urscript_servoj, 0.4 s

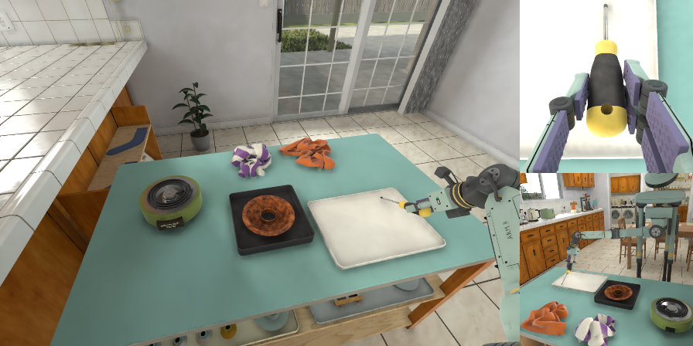R joints 107 82 -78 62 -84 71 -38, 502 -658 101, 51 -9 -86, -18 -98 0, 32. Torso joints 608. Base. Head -22 40. Camera 235 -32 642, 71 -29 -64, -37 -93 0
servoj([1.8664, 1.4298, -1.3640, 1.0828, -1.4638, 1.2478, -0.6651])
rq_move(188)
set_torso([0.608])
set_base([0.000, 0.000, 0.0000])
set_head([-0.3829, 0.6978])

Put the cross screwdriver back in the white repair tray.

servoj([1.8235, 1.4264, -1.4633, 1.0224, -1.5251, 1.2947, -0.6566])
rq_move(253)
set_base([0.000, 0.000, 0.0002])
